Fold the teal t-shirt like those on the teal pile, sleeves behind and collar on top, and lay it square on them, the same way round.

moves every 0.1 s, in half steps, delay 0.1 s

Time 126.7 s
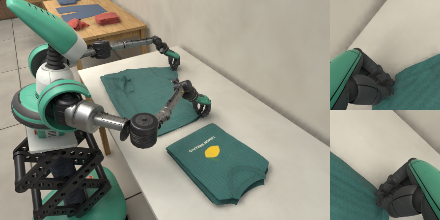C537 R537694503502600501588497547000t515539625i522551626m504548625r487547621l473549609e478642413 L510693620501600500401501484000t515460625i522447626m502452624r488453621l472451609e408642585

Ri496477489
hold
R502506499 L500506500
R502502499499500498500t504537481m500489494 L500498500
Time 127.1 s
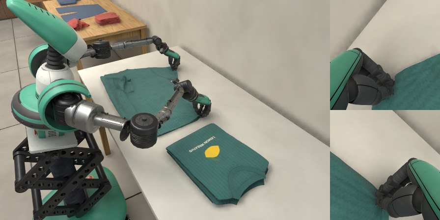C537 R537694503502600501588497547000t516539625i522550626m505548625r487547621l473549609e478642413 L509693620501600500401501484000t515460625i522447626m502452624r488453621l472451609e408642586

R500498500 L500490500
R499492498501500497500 L498478501
R499486498 L496466500501500497500
R497480497501500497500m499489494 L490460498
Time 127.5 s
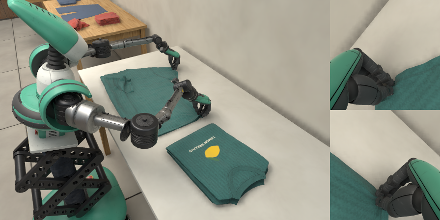C537 R537692502504600502588496547000t516539625i523551626m506548626r487547621l473549609e478642412 L509689620501600500401501485000t515459625i522447626m502452624r488453621l472451609e406640587

R495478498501500497500 L490456496503500497500
R495478498503500497500 L487454495503500497500
R494478496503500497500 L486452493503500497500
R491478495502500495500 L484454492500500496500
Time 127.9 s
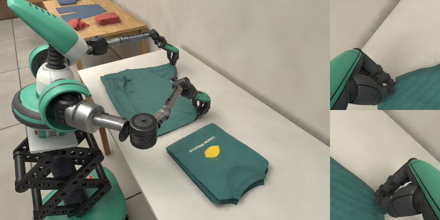C537 R536688502506600503588493547000t516539625i523551626m507549626r487547621l473549609e477640410 L507680619503600502401504484000t515459625i522447626m502452624r488453621l472451609e400637592

R490478496 L481452491502500495500
R490480496501500497500 L477454488502500495500
R489480494503500497500 L475456487502500495500e463480524
R488484492 L475462487
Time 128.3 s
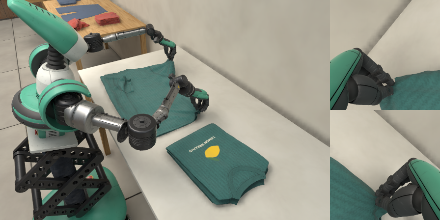C537 R534684501509600504588490547000t516539625i523551626m507549626r487547621l473549609e476640408 L503671616507600504402508484000t515459625i522447627m502452624r488453621l472451609e393635597

R489484494501500497500 L476464489503500497500
R491486495501500497500 L479472487
R494490496501500497500 L484478492501500497500
R495496498
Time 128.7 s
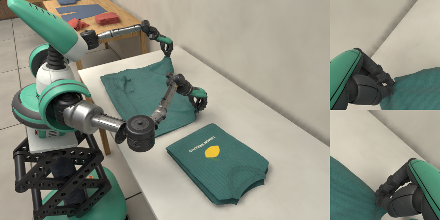C537 R532681500511599505588488546000t516539625i523551626m507549626r487547621l473549609e475639406 L499665614509599505402510484000t515459625i522447627m502452624r488453621l472451609e387632600

L497496499
hold
hold
hold
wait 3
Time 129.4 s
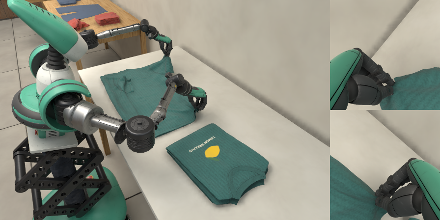C537 R532681500511599505588488547000t516539625i523551626m507549626r487547621l473549609e475639405 L499664614510599505402510485000t515459625i522447627m502452624r488453621l472451609e387632600

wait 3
R497496499501500497500 L495494498502500495500
R495494498504500494500 L489490494504500490500
R491492495505500491500 L484484494507500486500
R491490493504500490500 L483482490508500484500
R491490493506500489500 L480480489509500481500
